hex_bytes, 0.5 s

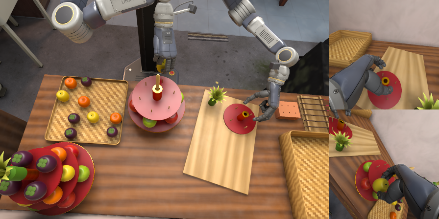R 27 573 414, -20 98 -6, 29 1 -96, 37, tips 15 20 124, 24 73 125, 7 72 125, -10 42 56, -22 41 51. L 407 690 281, -58 78 -23, -37 0 93, 65, tips 15 -7 125, 24 -87 125, 7 -86 126, -10 -40 66, -22 -39 60. Base. Camera 809, 5 93 37, 100 -6 0

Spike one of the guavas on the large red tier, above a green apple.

8E2C5A799800800800C3D8008008008008008008008008008008008008008008007EE7F980980080080052A800800800800800800800800800800800800800800800800800800
